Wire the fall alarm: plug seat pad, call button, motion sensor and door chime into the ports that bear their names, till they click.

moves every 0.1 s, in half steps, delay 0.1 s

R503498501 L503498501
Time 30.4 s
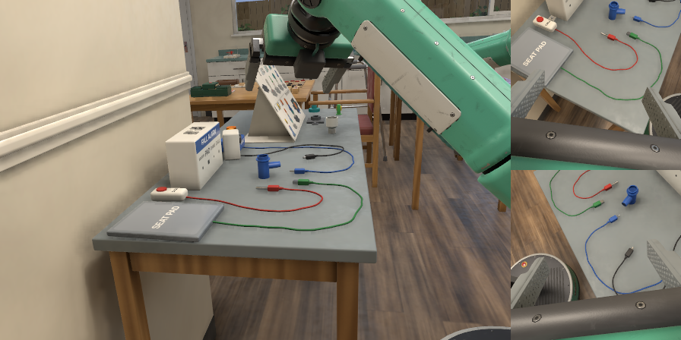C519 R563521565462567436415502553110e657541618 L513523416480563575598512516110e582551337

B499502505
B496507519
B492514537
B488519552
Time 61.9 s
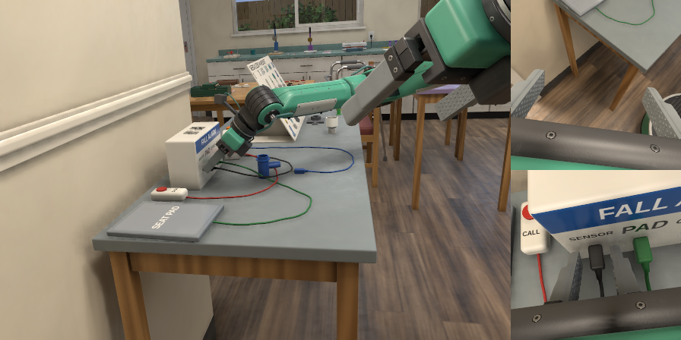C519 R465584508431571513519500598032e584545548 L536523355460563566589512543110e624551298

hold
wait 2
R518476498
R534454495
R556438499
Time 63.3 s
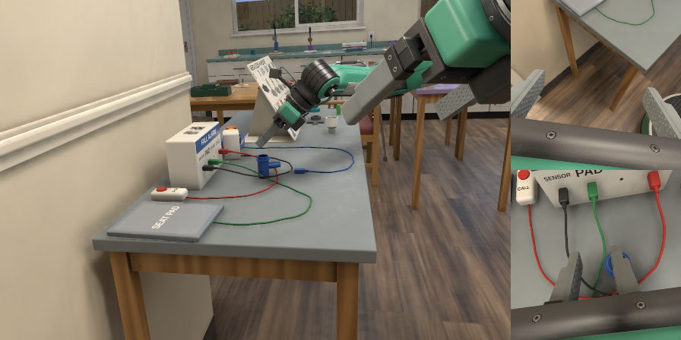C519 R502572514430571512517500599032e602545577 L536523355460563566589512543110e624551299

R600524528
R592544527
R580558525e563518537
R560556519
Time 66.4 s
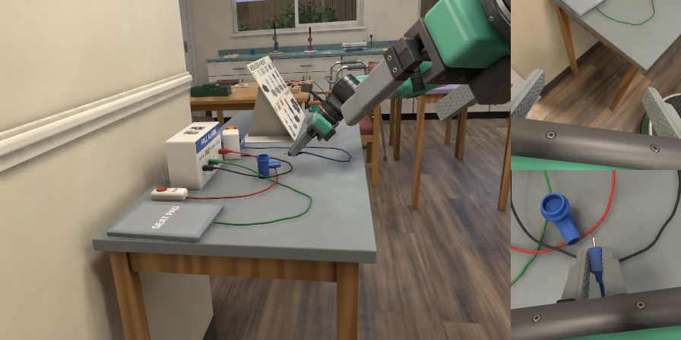C519 R518579530431572509513500599015e620545591 L536523355460563566589512543110e624551299

R400474522500500502500e445486467
R394492510500510502500e429496447
R398510498500514502500e425504435
R406524491500512500500e431508433
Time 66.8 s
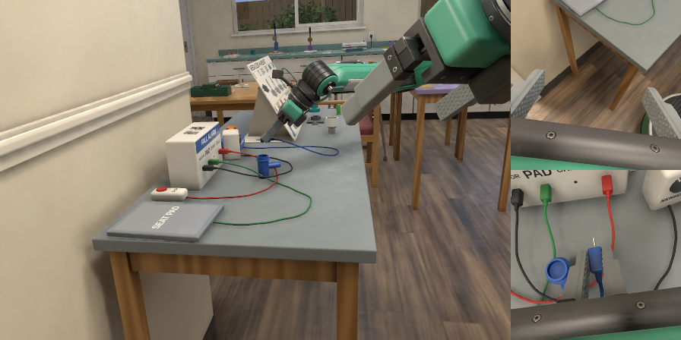C519 R500575534431572509514500599015e611543586 L535523355460563566589512543110e624551298

R420536487
R434544487
R448536493
R460520499
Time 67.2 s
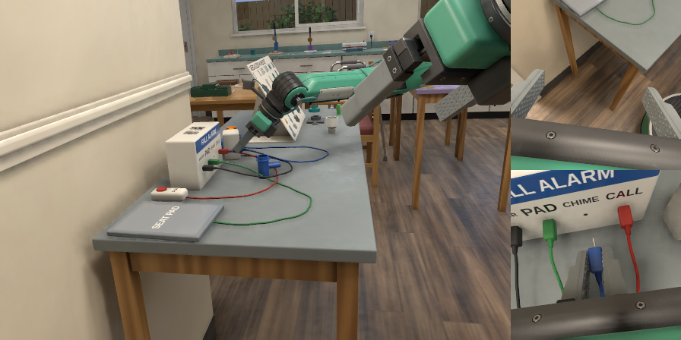C519 R481581532432572513519500598015e599545573 L535523355460563566589512543110e624551298

R478506502
hold
hold
hold
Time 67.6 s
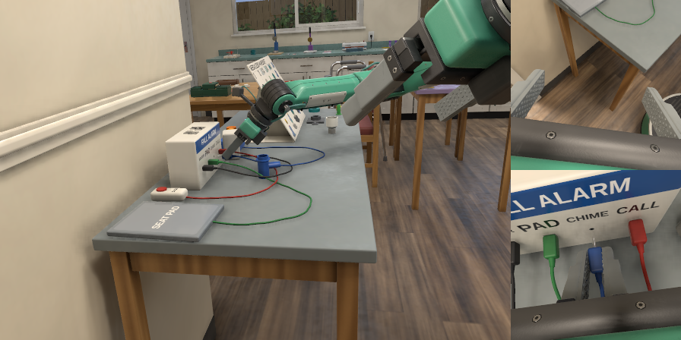C519 R475584532432572513519500598015e596545569 L535523355460563566589512543110e624551298

R498500500
R492500502
R488498502
R484498504
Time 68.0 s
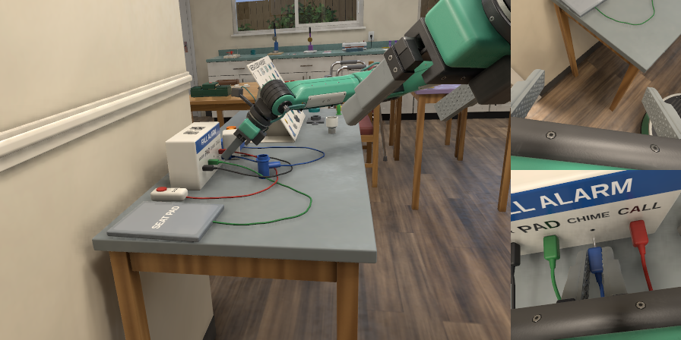C519 R475584531432572513519500598015e595545568 L535523355460563566589512543110e624551298

R480498506500500502500
R478498506
R472500506500500502500
R472500506500500504500
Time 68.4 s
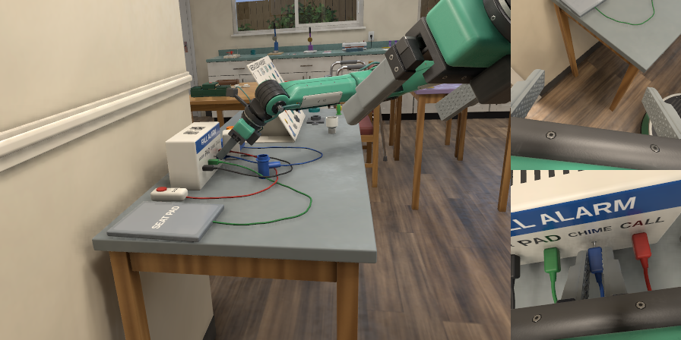C519 R471584532431572513519500598015e593545565 L536523355460563566589512543110e624551298

R478500506
hold
R490500504500500504500
R498500502
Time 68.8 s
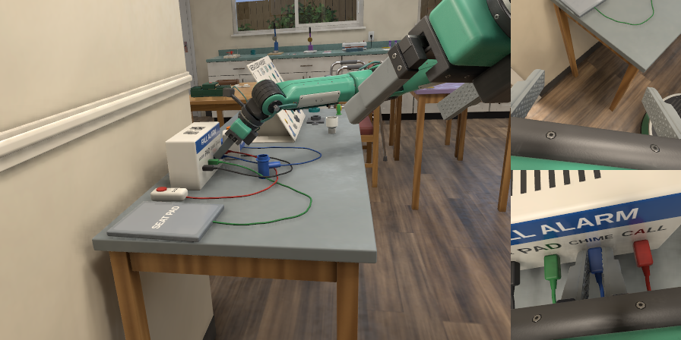C519 R469584533432572513519500598015e592544563 L536523355459563566589512543110e624551298

R504500500500500502500
R508498500
R508498498
hold
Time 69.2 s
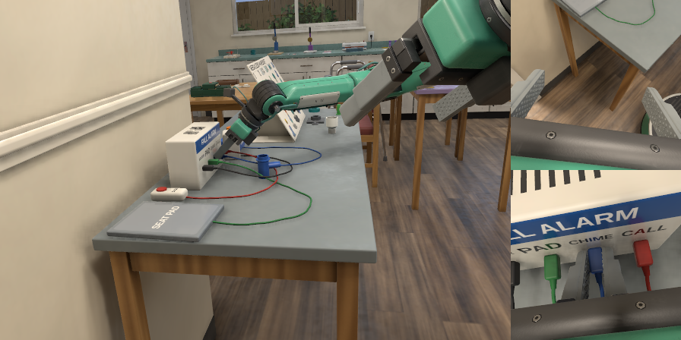C519 R469584533431571513519500598015e592545565 L535524355460563566589512543110e624551298

hold
hold
R508498498500500498517
hold
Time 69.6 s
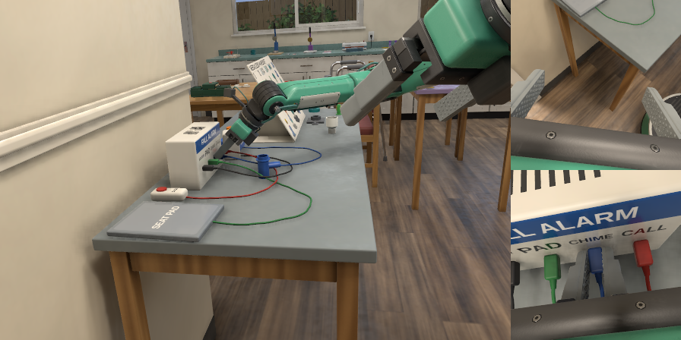C519 R469584533431571513519500598015e593545565 L535523355460563566589512543110e624551298

hold
hold
R504496502
R520478498
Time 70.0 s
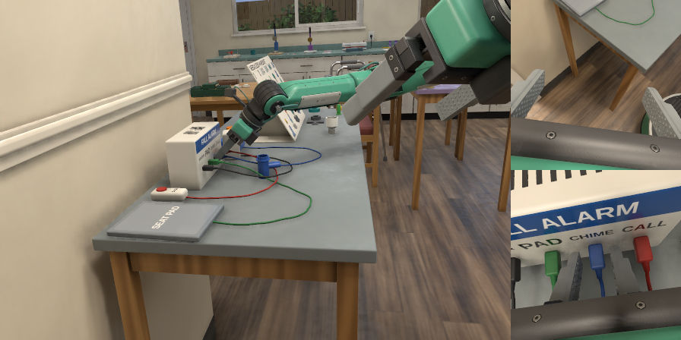C519 R470584532431572513519500598032e593545565 L536523355460563566589512543110e624551298

R542454495498500500538
R560430491
R570416489500500500500
R570408489
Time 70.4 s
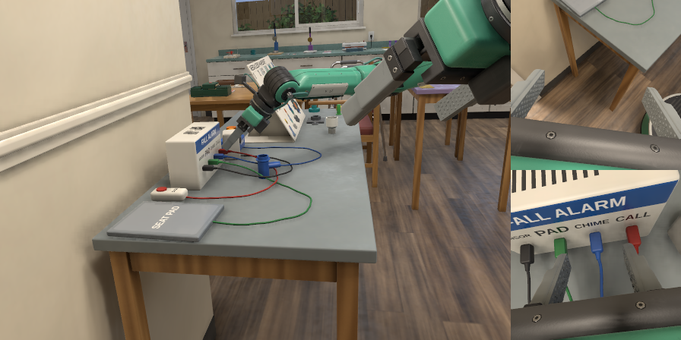C519 R479574531431571513519500598069e596543571 L536523355460563566589512543110e624551298

R564408489e517458534
R550422491
R538444493
R522472498
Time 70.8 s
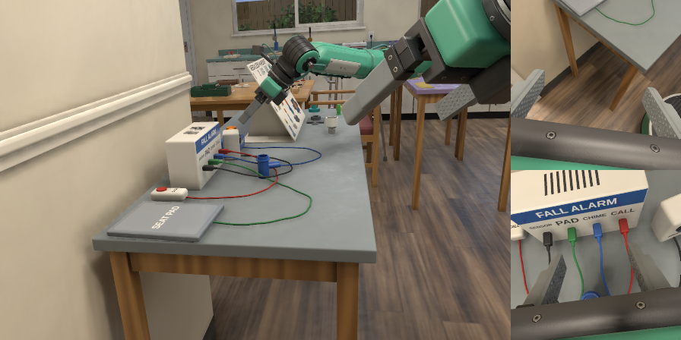C519 R492556528431572513519500598070e601534579 L536523355460563566589512543110e624551299

R508488500
hold
hold
hold
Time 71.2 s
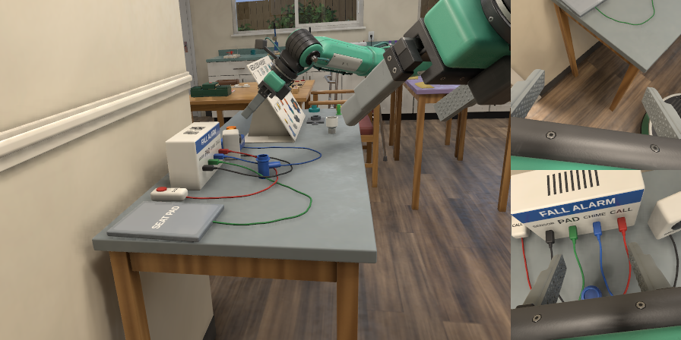C519 R492555528432572513519500598070e601534579 L535523355460563566589512543110e624551298

hold
hold
hold
hold
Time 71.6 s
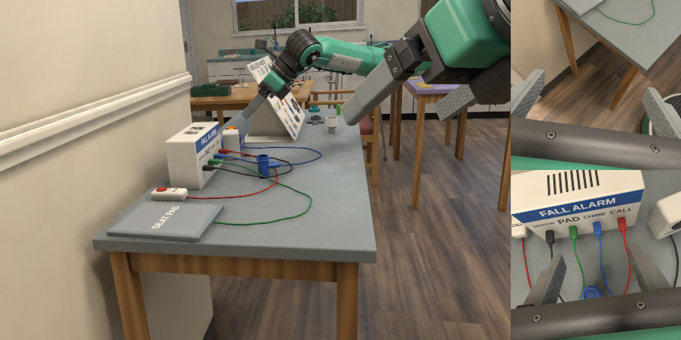C519 R492555528432572513519500598070e601534579 L535523355460563566589512543110e624551298

hold
hold
hold
hold
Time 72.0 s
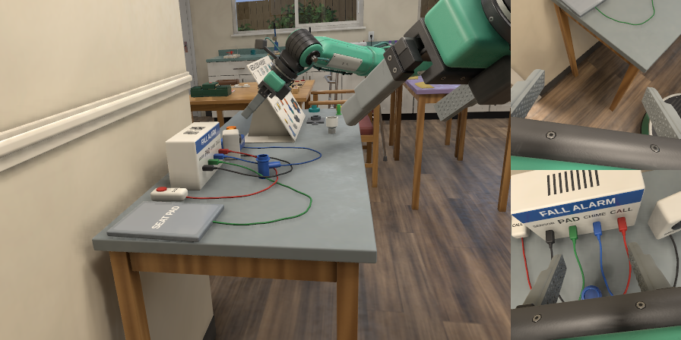C519 R492555528432572513519500598070e601534579 L535523355460563566589512543110e624551298

done
